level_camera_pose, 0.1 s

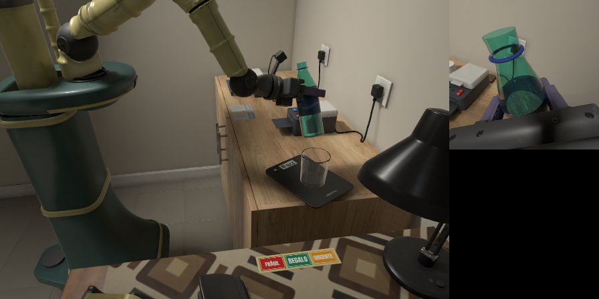R 244 328 822, 91 29 29, 39 -42 -82, 59. Camera 1377, -2 52 85, 100 4 0
R561582456591529529539458418059

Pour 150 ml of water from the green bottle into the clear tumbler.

R564583445593527523535444425052
